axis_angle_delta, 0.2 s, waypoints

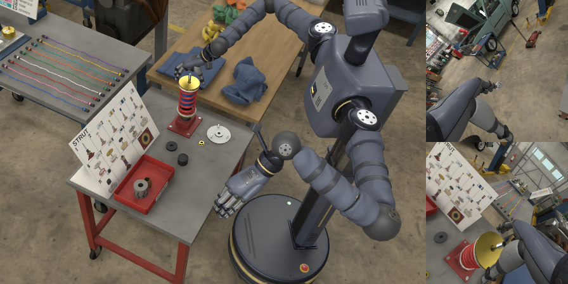R 536 -352 290, -1 0 -100, 96 -29 -1, 96, tips 15 -12 123, 24 106 124, 6 106 125, -10 40 64, -22 40 58. L 470 429 551, 0 0 -100, -91 -42 0, 96, tips 15 12 123, 21 -106 124, 4 -106 125, -13 -107 122, -28 -104 102. Base. Camera 694 1038 1512, -14 -64 -76, -99 8 11

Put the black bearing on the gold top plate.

right position: 0.0 0.1 3.3; rotation: 0.24 0.93 -0.28 0.1; thumb: 0.0 0.0 0.0; index: 0.0 0.0 0.0; middle: 0.0 -0.1 0.0; ring: 0.0 0.0 0.1; little: 0.0 0.0 0.1
left position: 0.0 0.0 0.0
base: 0.0 0.0 0.0
